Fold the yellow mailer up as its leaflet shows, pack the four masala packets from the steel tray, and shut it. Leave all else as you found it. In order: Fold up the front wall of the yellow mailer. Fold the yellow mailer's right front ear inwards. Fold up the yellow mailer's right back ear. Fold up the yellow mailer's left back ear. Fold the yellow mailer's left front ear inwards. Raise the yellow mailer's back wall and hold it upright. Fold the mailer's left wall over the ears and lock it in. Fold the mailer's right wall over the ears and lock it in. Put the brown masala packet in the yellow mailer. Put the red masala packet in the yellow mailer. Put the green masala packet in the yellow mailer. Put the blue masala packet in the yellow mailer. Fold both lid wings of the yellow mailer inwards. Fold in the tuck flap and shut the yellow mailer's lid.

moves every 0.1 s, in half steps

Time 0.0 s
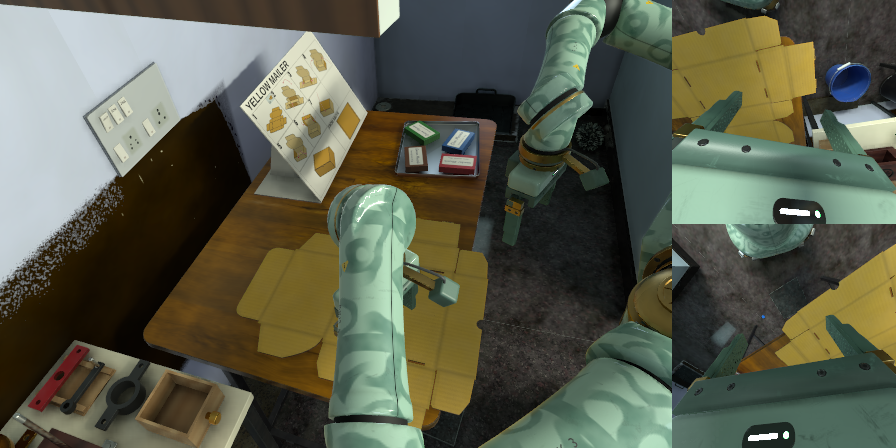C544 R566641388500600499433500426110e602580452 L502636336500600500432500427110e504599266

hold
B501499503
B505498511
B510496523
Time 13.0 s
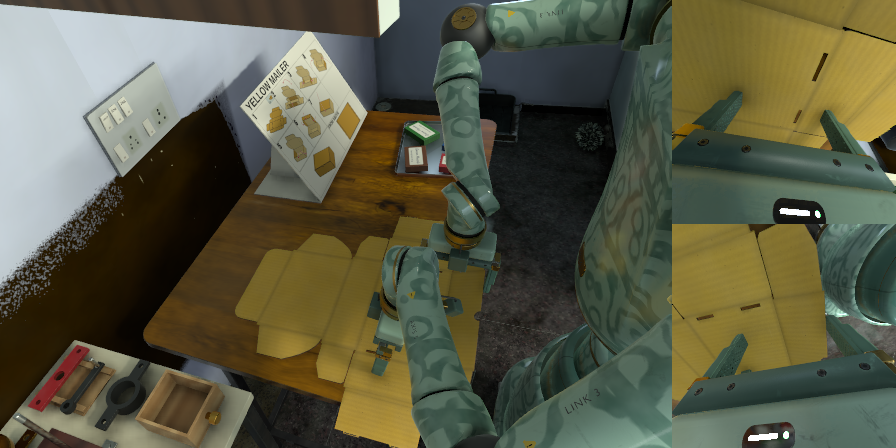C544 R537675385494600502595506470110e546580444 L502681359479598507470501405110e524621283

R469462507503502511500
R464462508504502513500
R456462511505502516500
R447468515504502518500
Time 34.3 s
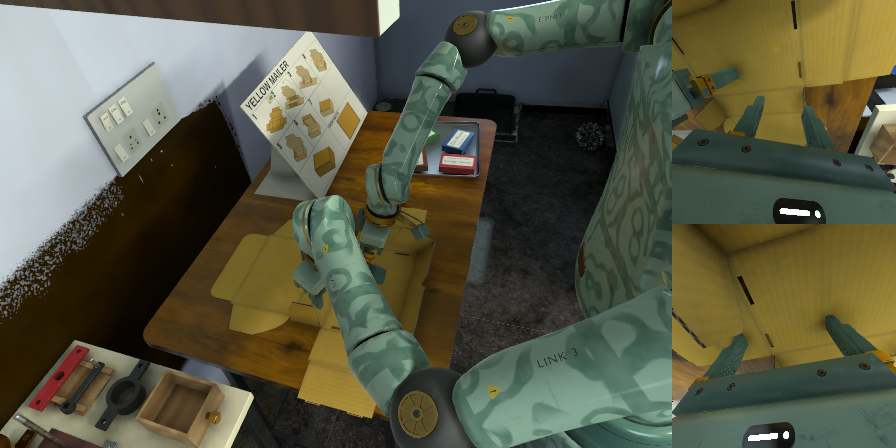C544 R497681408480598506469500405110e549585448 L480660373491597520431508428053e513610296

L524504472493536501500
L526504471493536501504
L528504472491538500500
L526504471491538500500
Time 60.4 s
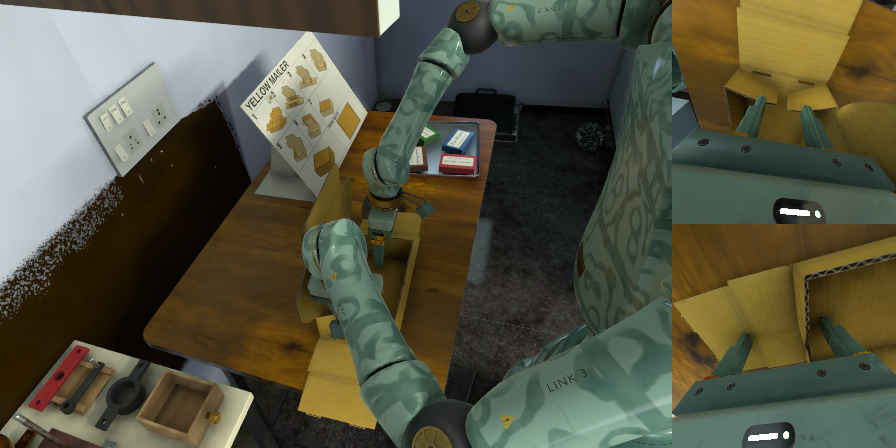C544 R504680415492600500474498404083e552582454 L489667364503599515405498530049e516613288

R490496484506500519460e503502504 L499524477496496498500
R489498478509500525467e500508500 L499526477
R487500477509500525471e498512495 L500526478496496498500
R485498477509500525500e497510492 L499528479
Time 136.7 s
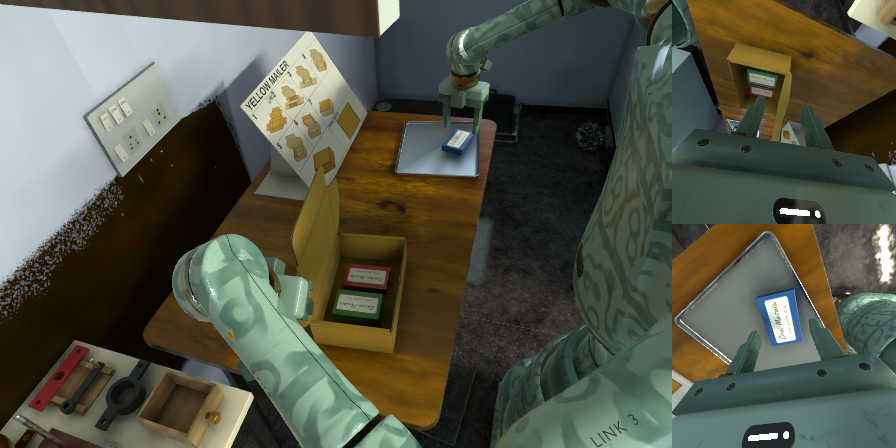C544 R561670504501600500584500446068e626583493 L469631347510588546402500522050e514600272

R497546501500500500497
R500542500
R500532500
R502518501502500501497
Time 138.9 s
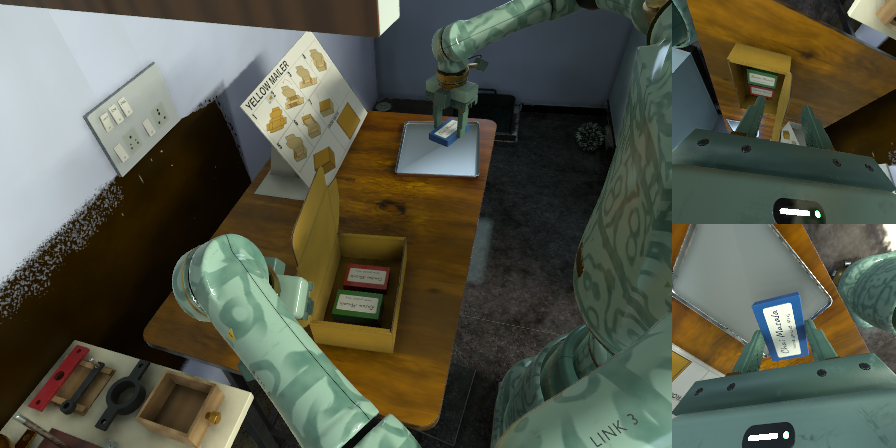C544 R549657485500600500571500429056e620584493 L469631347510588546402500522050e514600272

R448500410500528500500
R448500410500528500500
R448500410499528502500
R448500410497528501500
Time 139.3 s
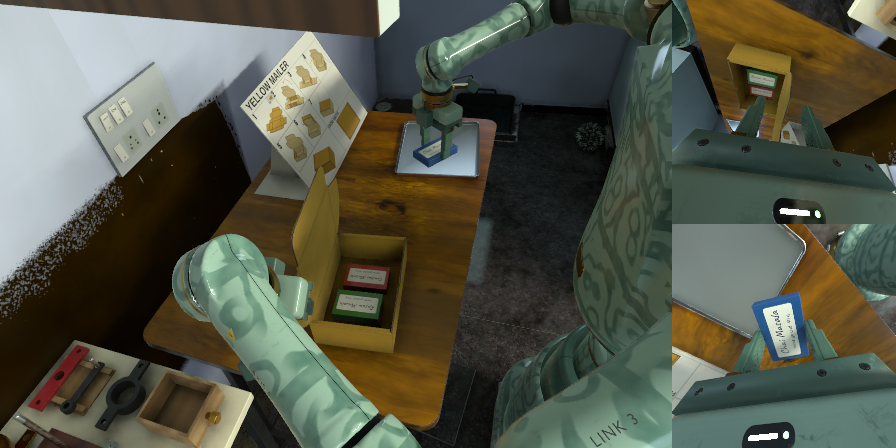C544 R537657464500600500553500415056e606589491 L469631347510588546402500522050e514600272

R448498410497528501500
R448498410500528500500
R448500410500528500500
R448500410500528500500
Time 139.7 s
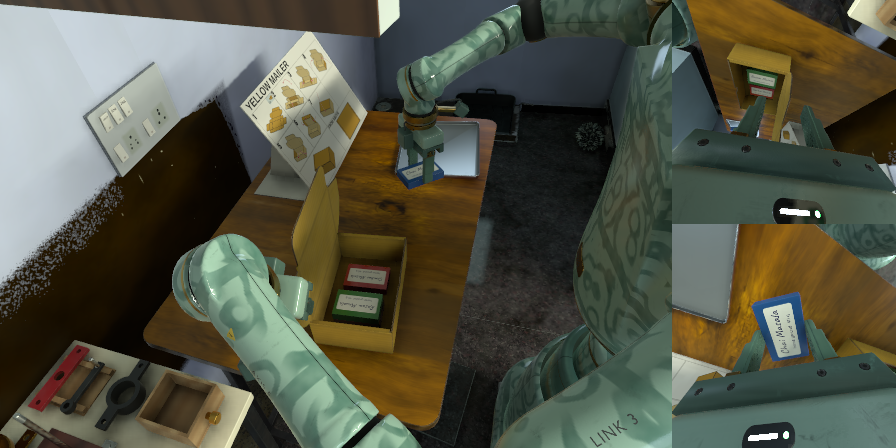C544 R526657445501600500535500406056e589593485 L469631347510588546402500522050e514600272

R448498410499528502500
R448498410499528502500
R447498411499528502500
R448498410500528500500
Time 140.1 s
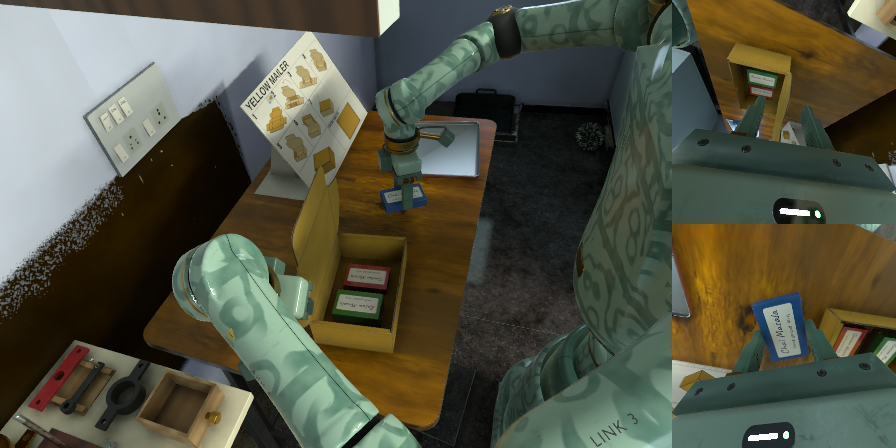C544 R515657426500600500515500401056e573595474 L469631347510588546402500522050e514600272

R450498411500528500500
R450500411499528502500
R448498410499528502500
R447498411499528502500
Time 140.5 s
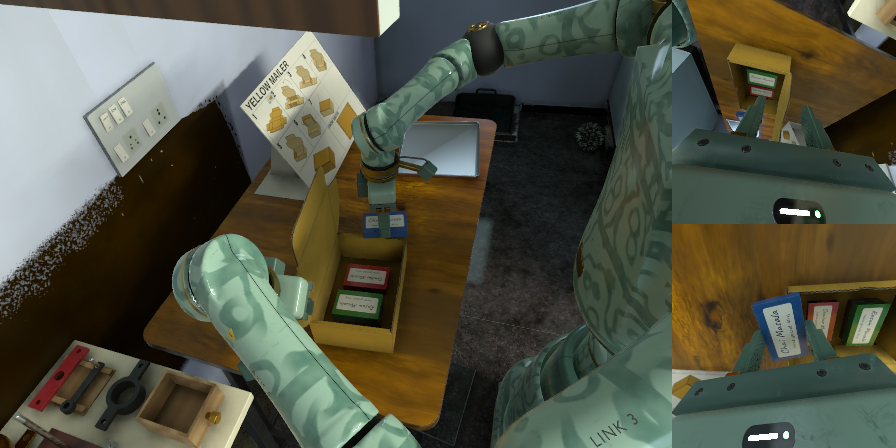C544 R506657409501600500497500400056e558595459 L469631347510588546402500522050e514600272

R449502412499526502500
R458522429499522502500
R468544445499516502500
R482562470499510502500
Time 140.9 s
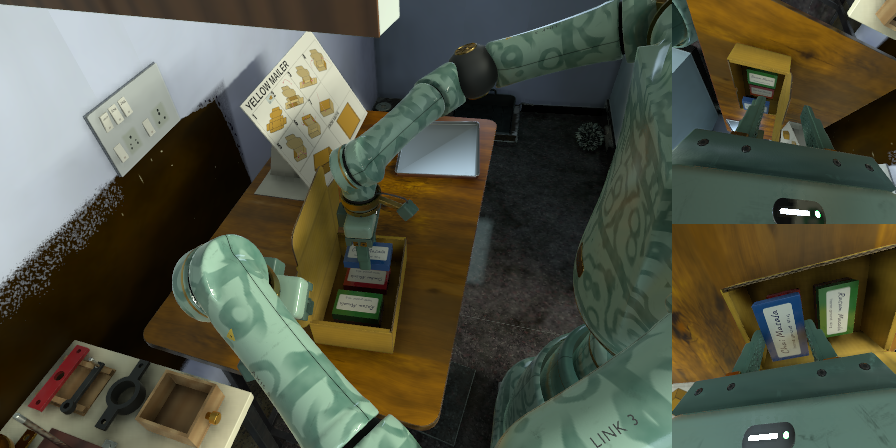C544 R496663393501600500480500402056e550597442 L469631347510588546402500522050e514600272

R496566491
R501556503
R503540504500500500513
R502518501
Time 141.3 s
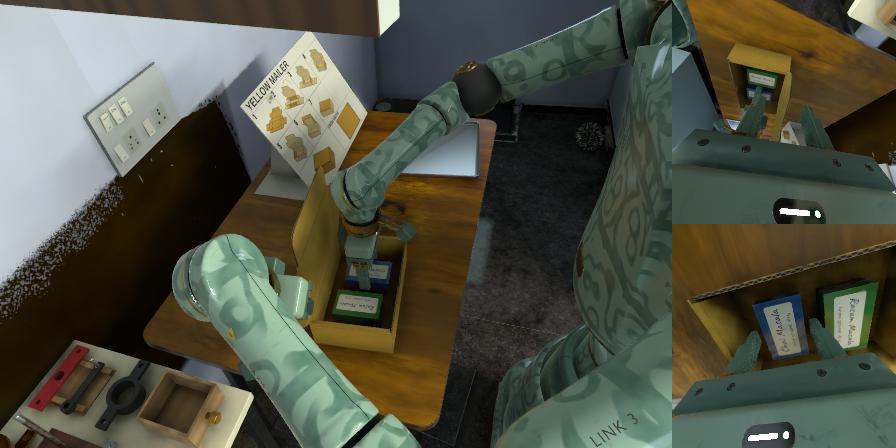C544 R496674393501600500478500402069e551603437 L469631347510588546402500522050e514600272

hold
R500500500
hold
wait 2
R507472499502500505500
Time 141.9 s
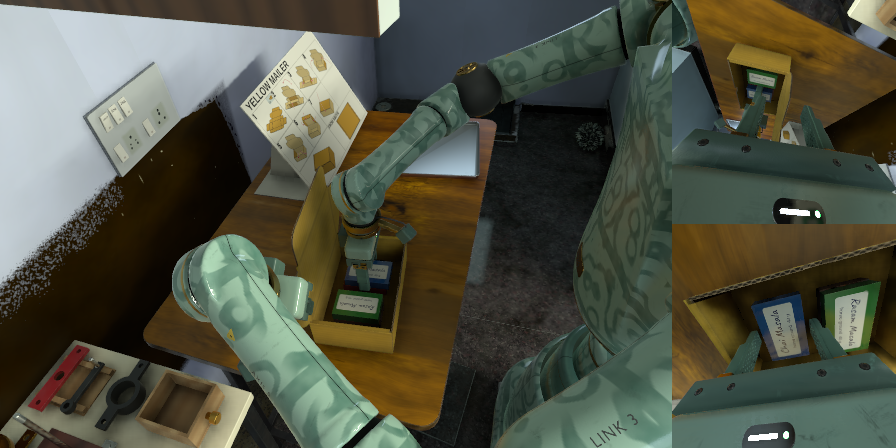C544 R496674392501600500479500402069e551603437 L469631347510588546402500522050e514600272

R514442498503498508500
R518424505503492508500
R519420515503486508500
R515436528502476505500
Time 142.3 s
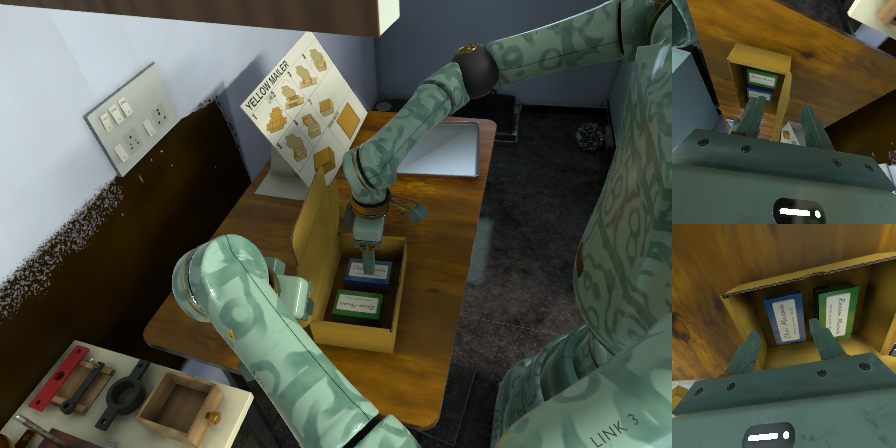C544 R499660394494600501484500401069e552597446 L469631347510588546402500522050e514600272

R514454539502466501500
R511466544504462497500
R510470546504462497497
R511472544503460499500
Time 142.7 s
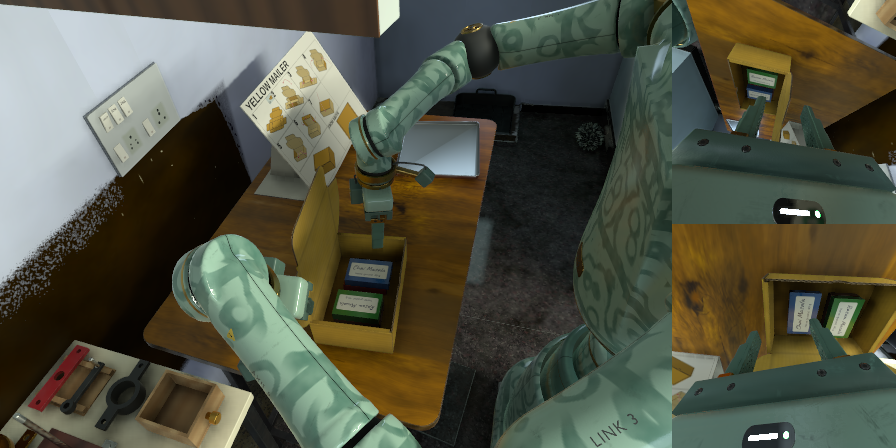C544 R501652402494600501510502400066e555593455 L469631347510588546402500522050e514600272

R510472546503460499500
R508470545503462499500
R509472543503462499500
R509472543503462499500
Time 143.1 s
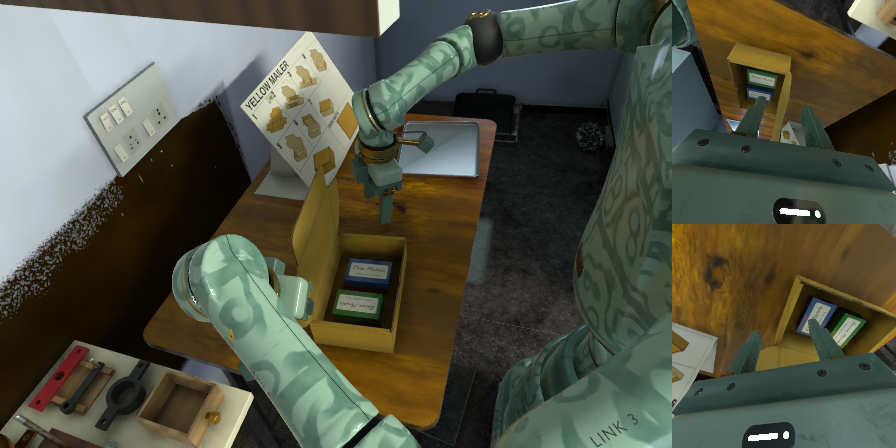C544 R503646412493600501538503407066e559590462 L469631347510588546402500522050e514600272

R507472542503462499497
R503472538503462499500
R495472531503462499497
R489474526500462500500
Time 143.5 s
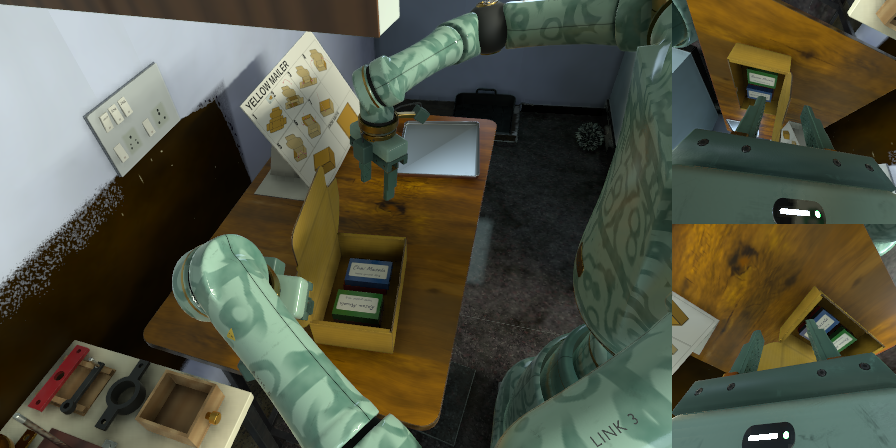C544 R503641420493600501562505422060e562588467 L469631347510588546402500522050e514600272

R482476522497462501497
R477478515496462500500
R469476508496464500500
R461476502495464502500
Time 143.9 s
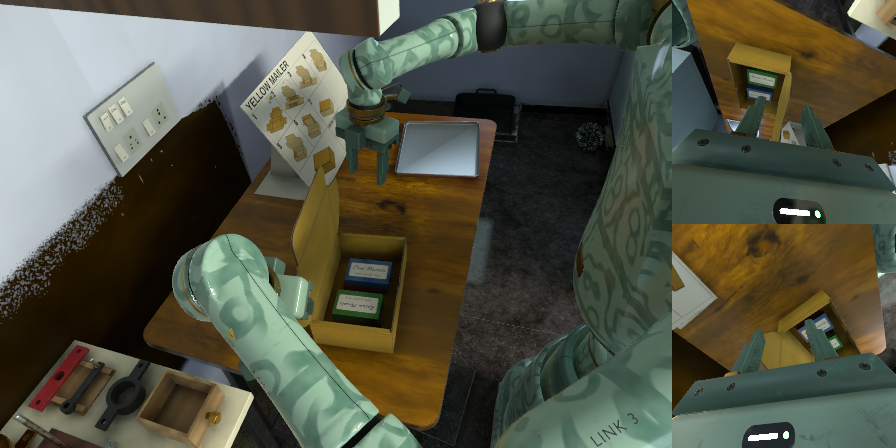C544 R498636423494600496581503441057e561587467 L469631347510588546402500522050e514600272

R458478498493462501497
R456480498493462501500
R456480498493462501497
R459480497492466503500
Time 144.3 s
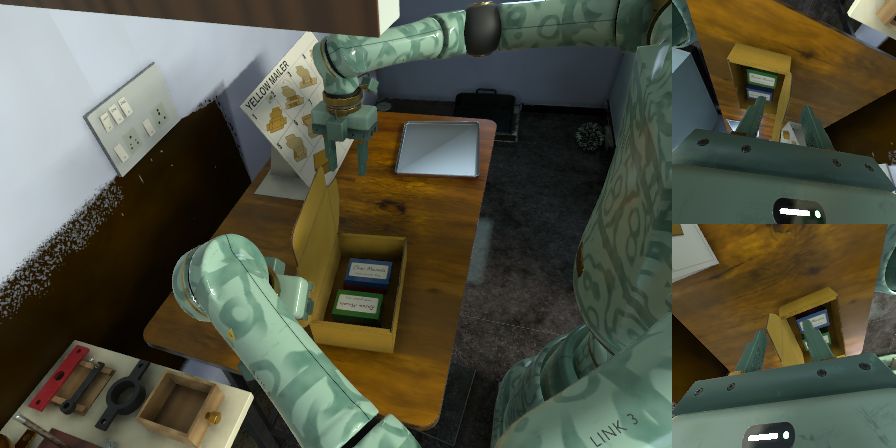C544 R489632423496599489594500465051e556586460 L469631347510588546402500522050e514600272

R465482498495470502500
R479490501497482501500
R491494500499494502500
R500498500
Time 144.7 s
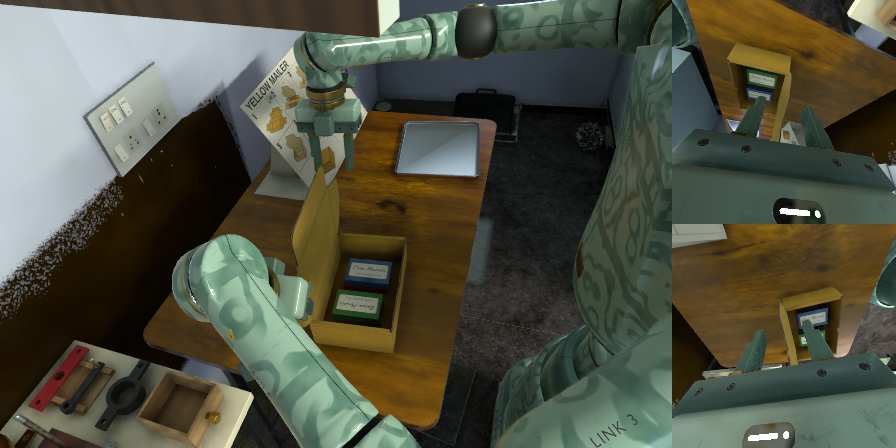C544 R484629422498599485598499479051e553585456 L469631347510588546402500522050e514600272

hold
R500504500500500500492 L502502501500500500493
R496518495 L495514509
R491534491500500500489 L493530519500498500489
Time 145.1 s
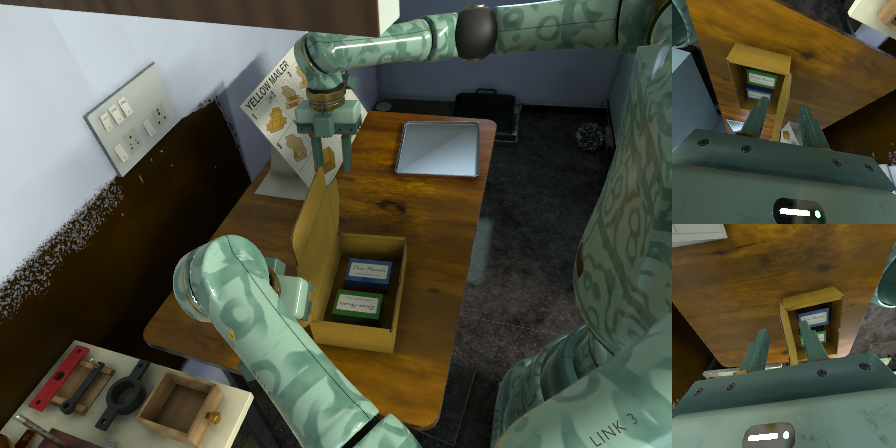C544 R483631422497599485598500479043e553586455 L469632347510588546402500522043e514600273

R492546489 L496542525
R496548491 L503544524
R500534496 L505530516
R502516496 L503514508
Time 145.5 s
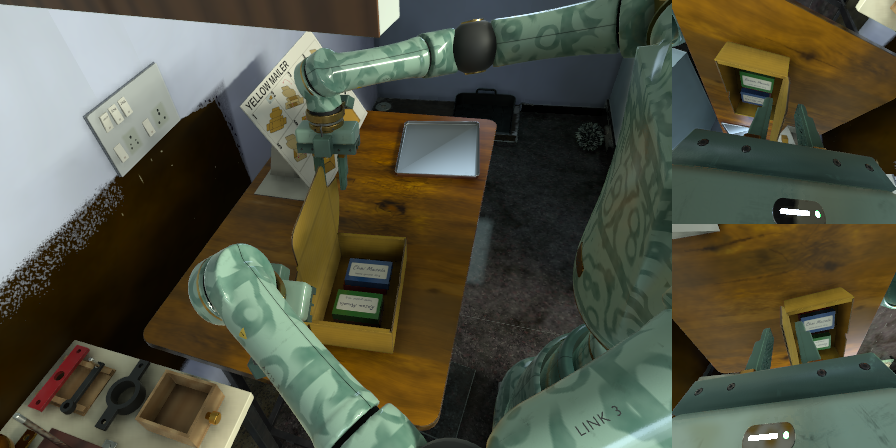C544 R482640420497599485598499479032e552590452 L468640352510588546402500521032e514605277

hold
hold
R500498500500500500468 L503498499500500500468
hold
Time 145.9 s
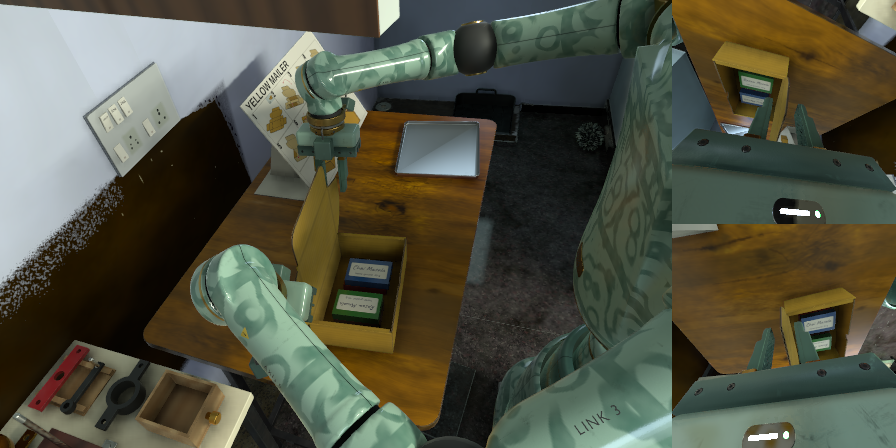C544 R482641420497599485598500479014e552591452 L468641352510588546402500521020e514605277

hold
L500500500
hold
hold
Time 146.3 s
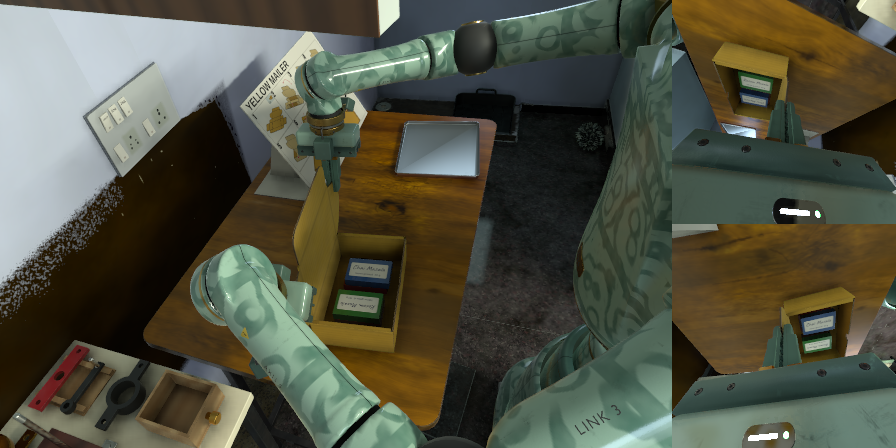C544 R482641420497599485598499479002e552591452 L468641352510588546402500521002e514605277

R505498498500514500500 L507500499500486500500
R511498497500528500500 L513500498500472500500
R514498494501534503500 L517500498500466500500
R514500494500536500500 L516500499500464500500e517512475
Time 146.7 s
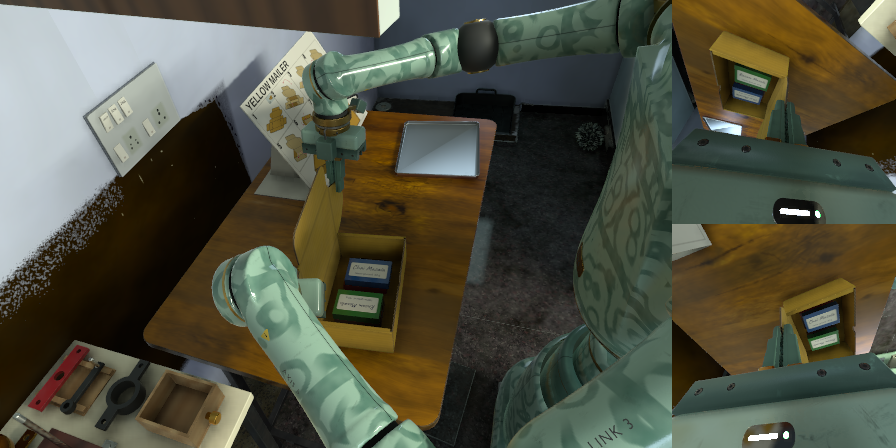C544 R484640419493599486592501461002e554591455 L471641352500588547400500502002e516606273

R515500492500538500500 L518500500500462500500
R515500492499540502500 L519500503500462500500
R516500490499538502500 L519500503502462501500
R514500489499538502500 L519500503501462503500
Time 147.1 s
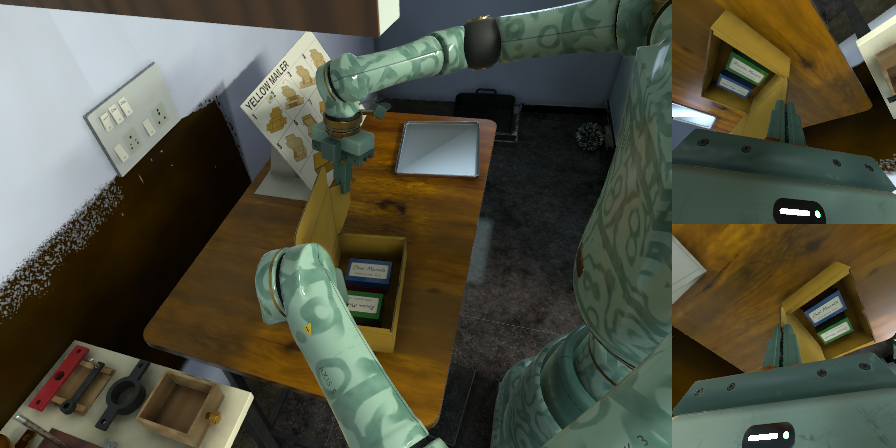C544 R487641418489599488578501437002e557592459 L474641352486588546404498474002e520608268

R514500487501538503500 L518500505501462503500
R513500489500538504500 L520500506501464503500
R514500487500538504500 L520502508501464503500
R514502487500538504500 L520502508503462504500
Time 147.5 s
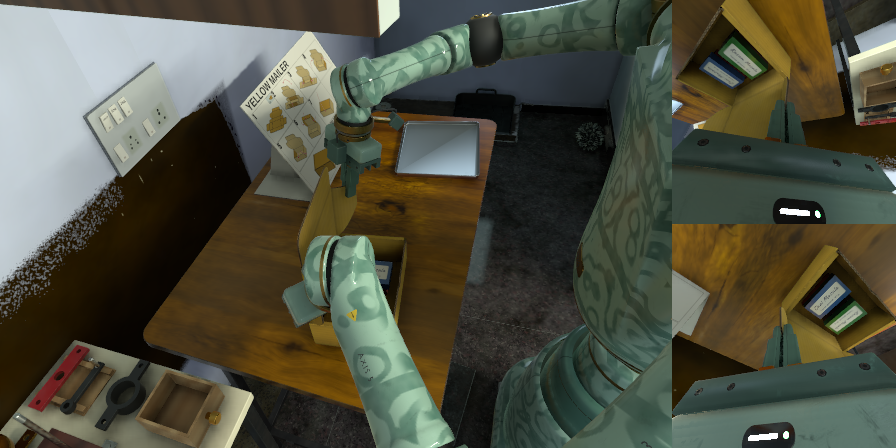C544 R489641416483598492557503418002e559592461 L478641353471586541415496448002e522609266

R513502484499538506500 L520502510503464504500
R513502484499538506500 L520502510503464504500
R513502484499538506500 L519504512504464505500
R511502483498536508500 L519504512503464506500
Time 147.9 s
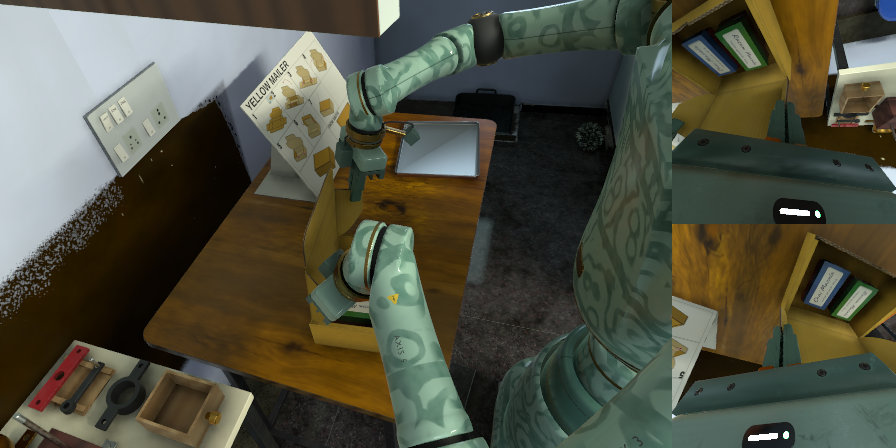C544 R492641413477597497535505406002e560591463 L481641355459584535430495429002e523612268

R511504483497536510500 L519504512505464507500e508532531
R511504483497536510500 L518506514505464507500
R509504482497536510500 L517506515505464507500
R509504482497536510500 L517506515508466506500
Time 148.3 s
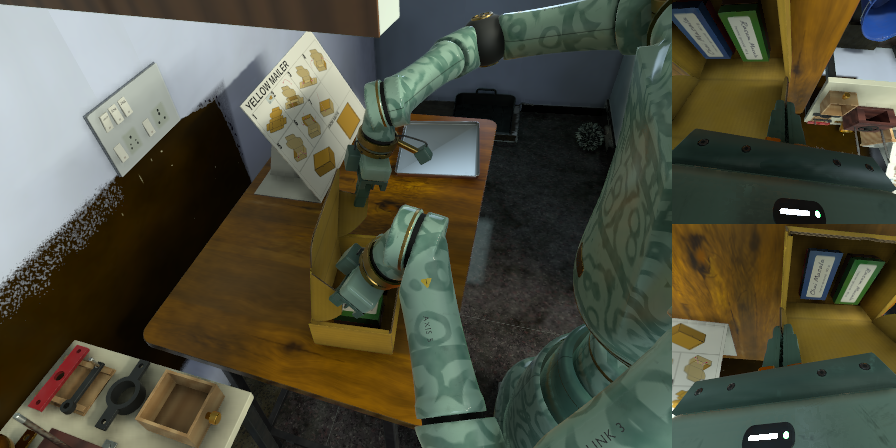C544 R494642410470595503504504400002e560592463 L485642357444580524456496410002e525619275

R509506482495534513500 L518508514509468509500
R509508482496532516500 L518510514508470511500
R511510483497528519500 L519512512508474515500
R515514485500522522500 L520516510509478518500
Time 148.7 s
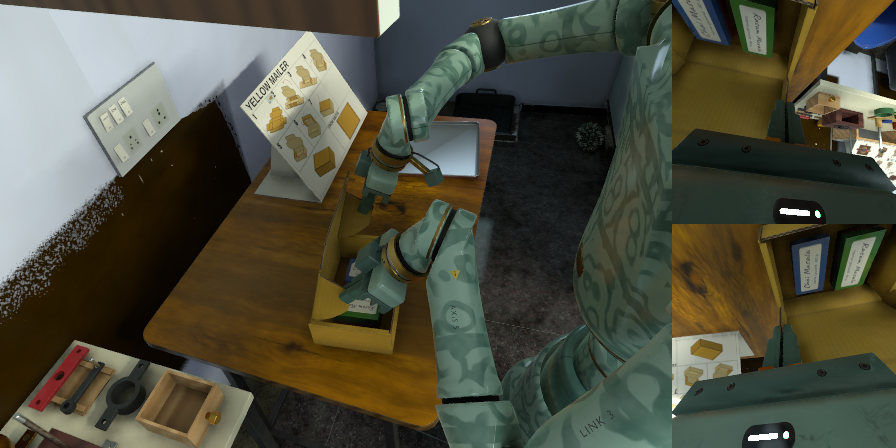C544 R496644407461592508483501402002e560594462 L487644359434573516476499403002e530627282

R518518487501514528500 L522520505509486525500
R520520488505508530500 L523524503509492530500
R521524490507504531500 L522526500507498531500e518506482
R521526490507500531500 L521526499506500532500e513502480
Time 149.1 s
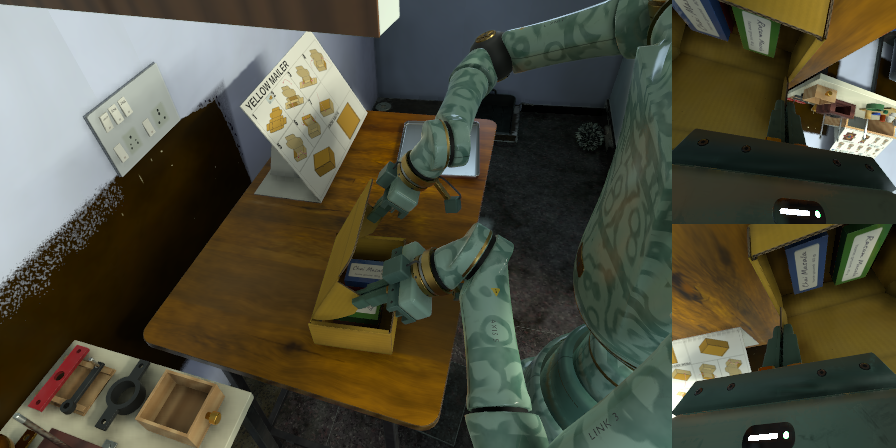C544 R500648405440579514474497404002e564601463 L492649359417554515484504401002e535631280

R518526491508498531500 L519528499504502531500
R517528493508498531500 L518528500504502531500
R514528494508498529500 L516528499504502531500
R513524493507498526500 L513526500501504528500
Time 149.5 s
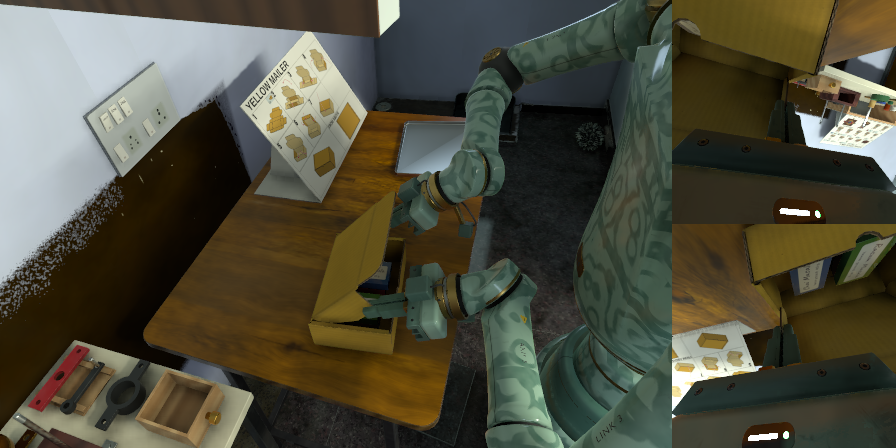C544 R503654405424563517475496403002e570609463 L495655358407534517484505401002e539632277

R507516495506498514500 L508516502500504518500
R505506496504498505500
R500502496
hold
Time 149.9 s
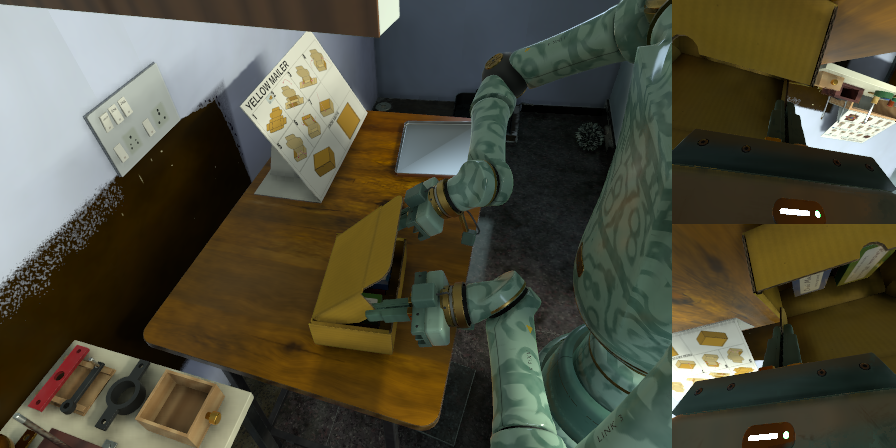C544 R504655405421559518475496403002e572612463 L496656358406529518483505402002e540633277

R500502496501498498522
R500500496
R504496497
R522482498503498499500
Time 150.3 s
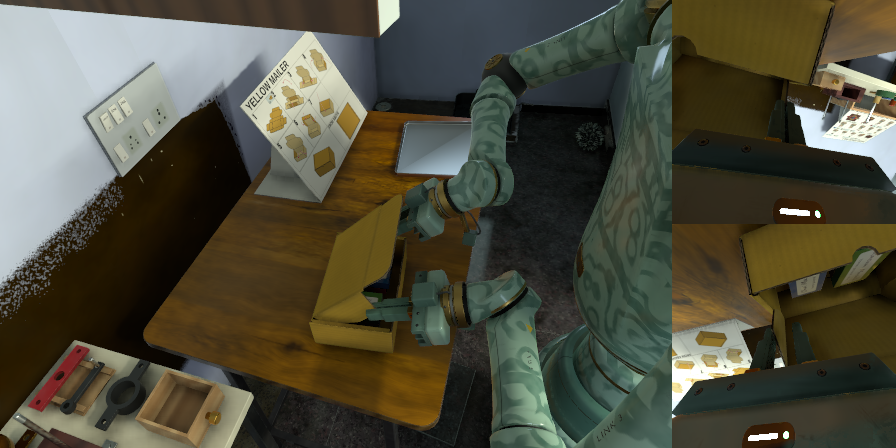C544 R505654404421559518476496403024e572612462 L496656359406529518482504402002e540633277

R538472497504496497500
R535474507507488490500
R520486522512478481500
R509492530516474479500e502442544
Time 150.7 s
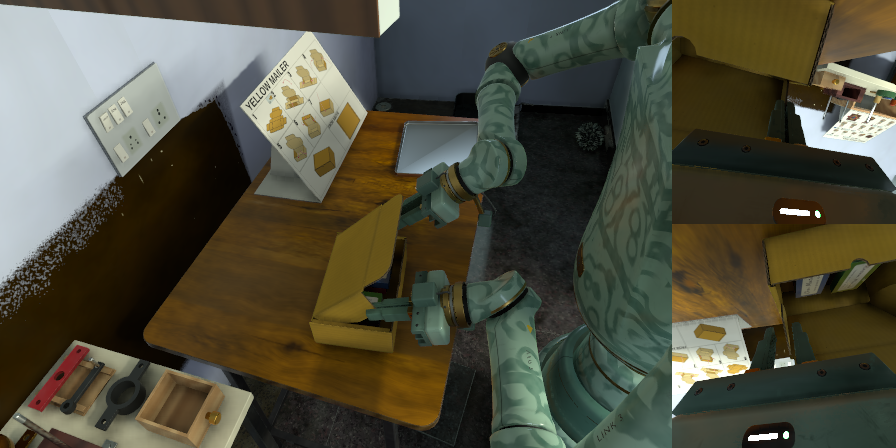C544 R511650406425565513487504401024e574609467 L496656359406529518482504402002e540632277

R506496532516472479504e501440541
R506496532514472478500e506442537
R506498532515472476500
R504496531516472477500
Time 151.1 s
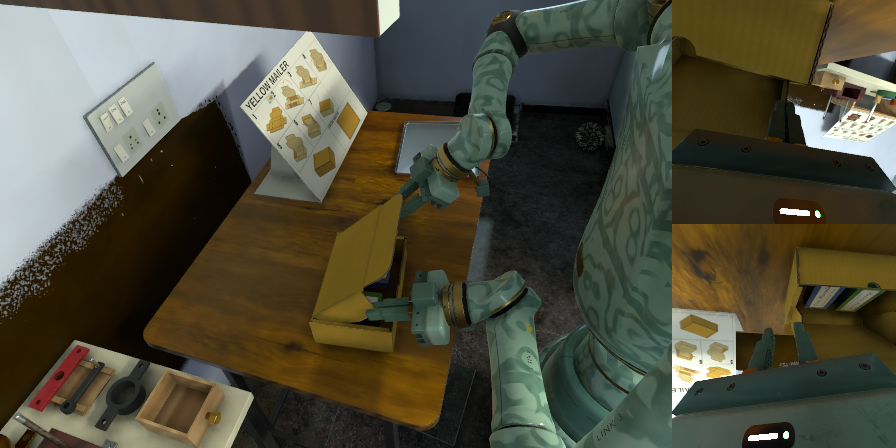C544 R512650413434575506509516402028e575597475 L496656359406529518482504402002e540632277

R503494529516472479503
R501488523516472479500
R500480513516472481500
R495468504517470484500
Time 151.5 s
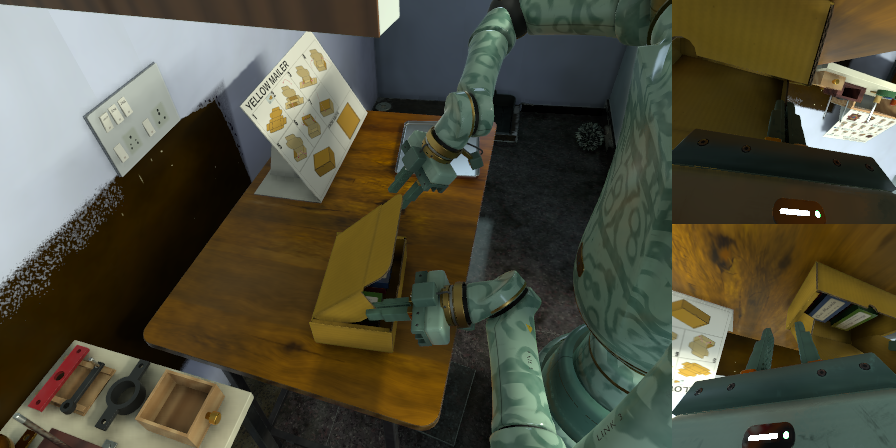C544 R512647417444583503531524408031e576588479 L496656359406529518482504402002e540632277

R491460495518468487506
R489454490517468489500
R489452486517468489500
R488452485517468489500
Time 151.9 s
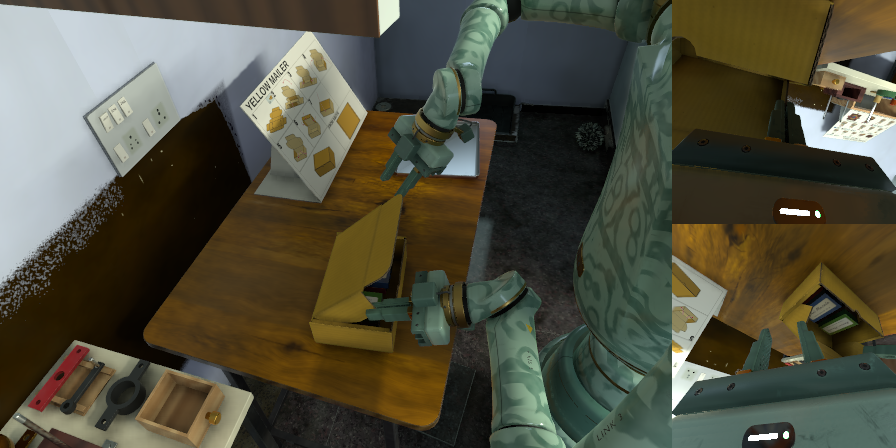C544 R510638415450587501551531420037e572579478 L496656359406529518482504402002e540632277

R488452485519468490506
R488452485519468490500
R489454483518468491500
R485462472518468491500
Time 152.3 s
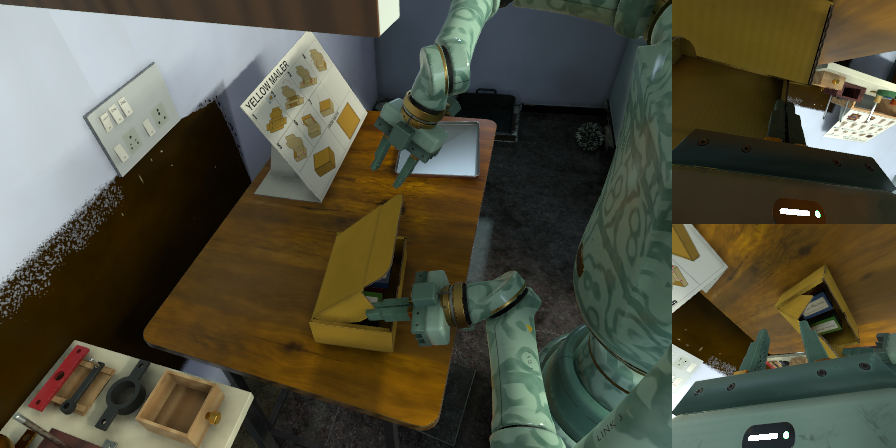C544 R508629412456590502571536439043e566570474 L496656359406529518482504402002e540632277

R482474461519470494507
R475490444522470498500
R472504432522470500500
R469510421523470503500
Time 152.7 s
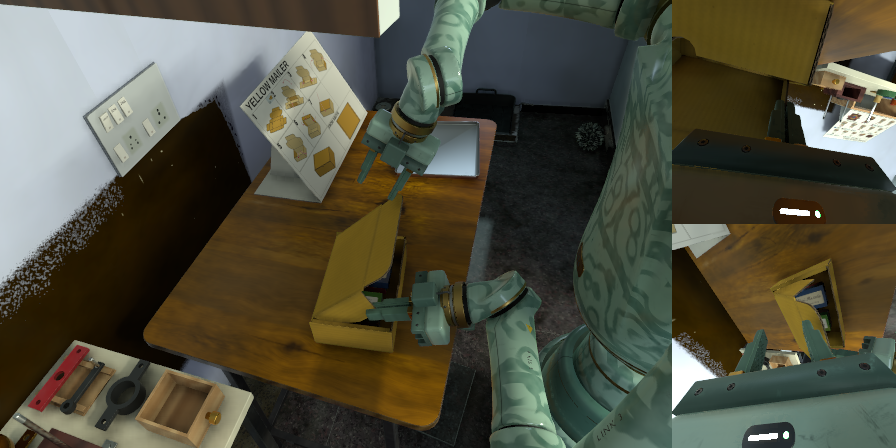C544 R502626399458590507584542466050e556566463 L496656359406529518482504402002e540632277

R473512423522472505500
R488518440516478504500
R508524463508488502500
R516524481
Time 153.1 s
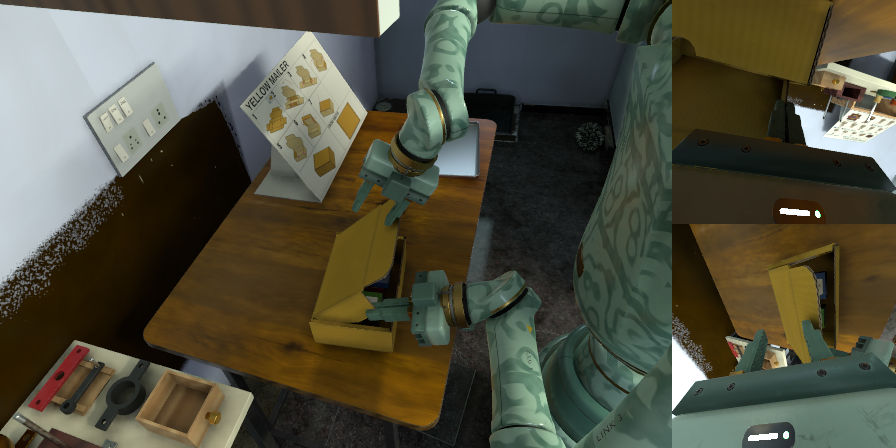C544 R501630388454588510587547482050e549567451 L496656359406529518482504402002e540632277

R518522491
R516526495500500500500
R513530496
R510532498
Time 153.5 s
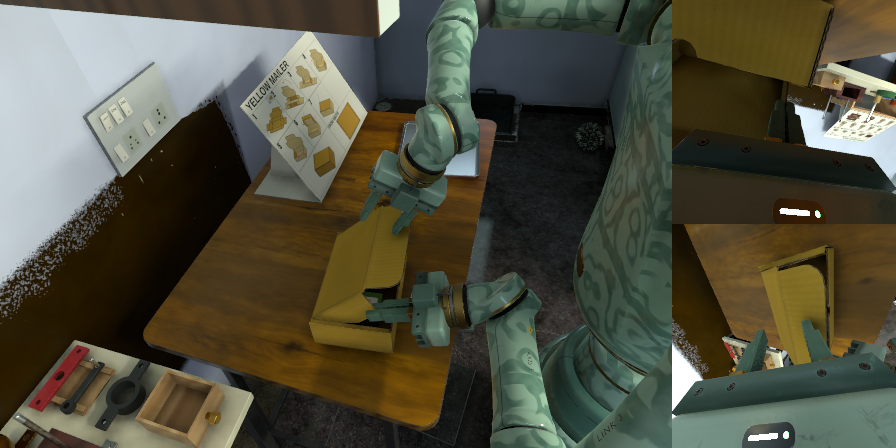C544 R503635387454588511586547482049e548569450 L496656359406528518482504402002e540633277

R505534498
R500534500
R497530501
R495526502
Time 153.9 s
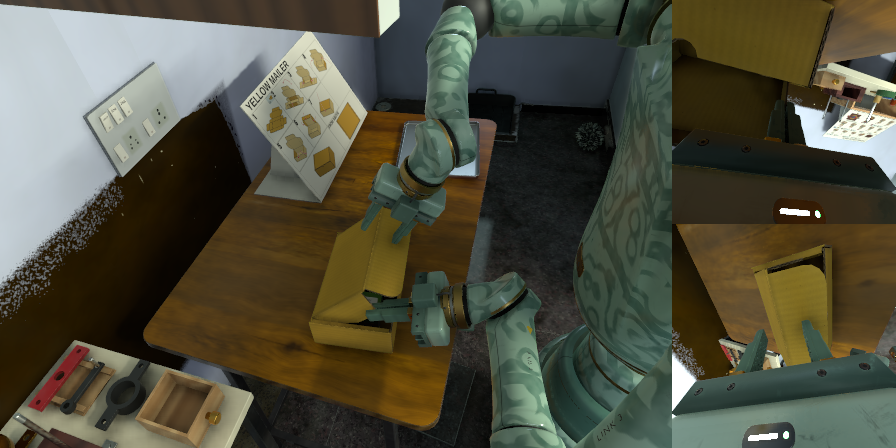C544 R503640387454588511586547482049e548574449 L496656359406528518482504402002e540633277

R495520502
R500506500
R507492499
R509482500
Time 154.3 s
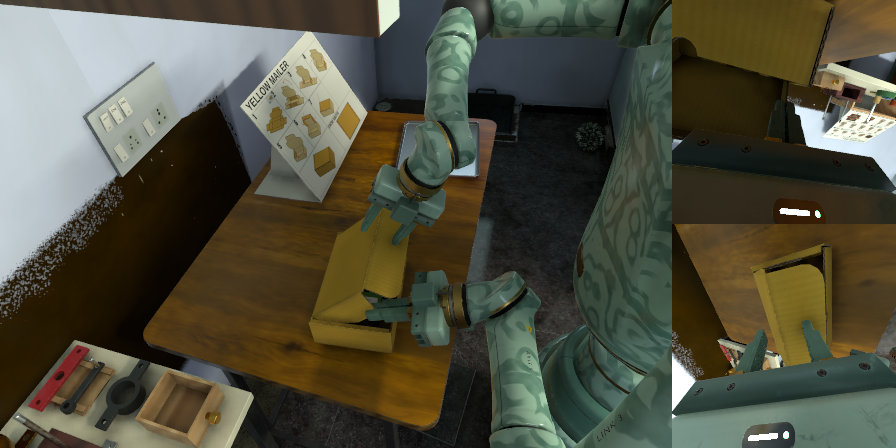C544 R503641387454588510587547482050e548574449 L496656359406529518482504402002e540632277

R509480500
R504486500
R502494501
hold
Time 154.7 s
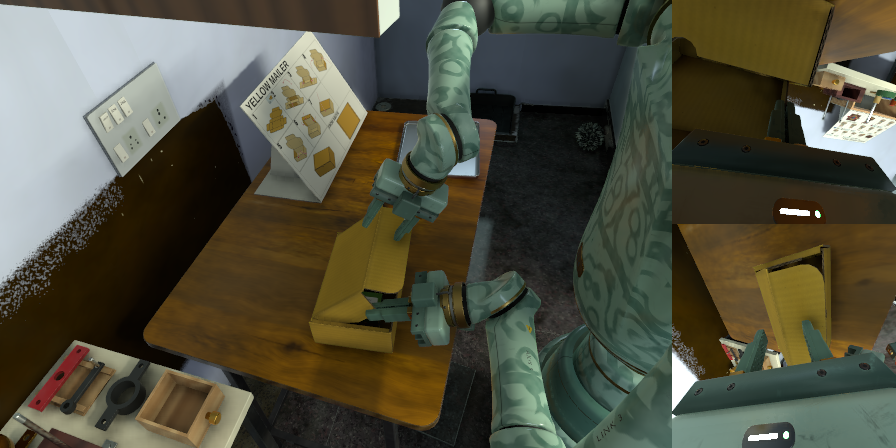C544 R504638387454588510587547482050e548572449 L496656359406529518482504402002e540632277

hold
hold
L502498501500498500522
hold
hold
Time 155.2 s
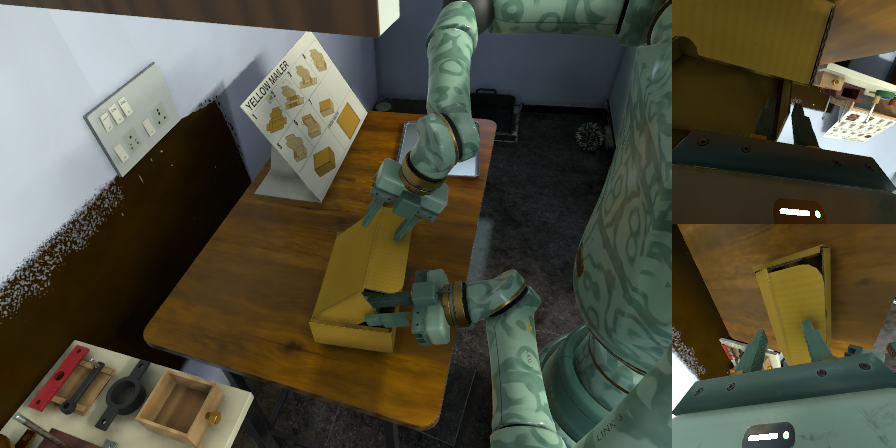C544 R504638387454588510586547482050e548572450 L496656359406529518483504402024e540633277

hold
L511496497
L531490492498502499500e509502491
L541488485495506497504e507498481
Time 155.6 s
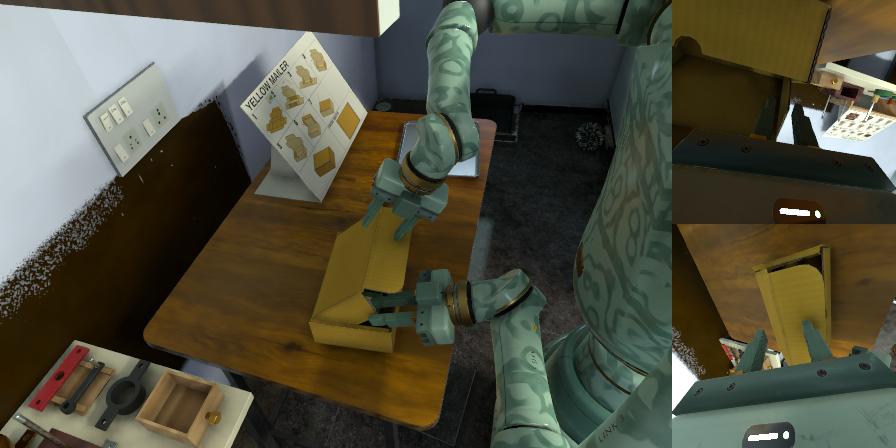C544 R504638387454588510587547482050e548572450 L499655358406529518482504402024e541633277

L527492478486512493500e492482467
L506498471476520490505
L492500471472522488500
L491502470472522488504
